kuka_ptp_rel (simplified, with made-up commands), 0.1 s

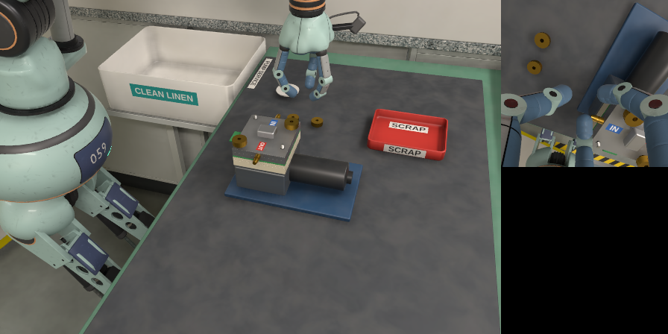R joints -6 25 94 -1 52 107, 504 57 157, 1 1 -100, -19 -98 -1, 30, tips 0 -23 146, 20 12 146, -20 11 147. Torso joints 258. Base. Camera 595 -674 603, -21 73 -66, 97 23 -6

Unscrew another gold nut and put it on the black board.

PTP_REL {A1 1.79, A2 -0.75, A3 0.91, A4 0.37, A5 -0.29, A6 10.36}
GRIP(30.4)
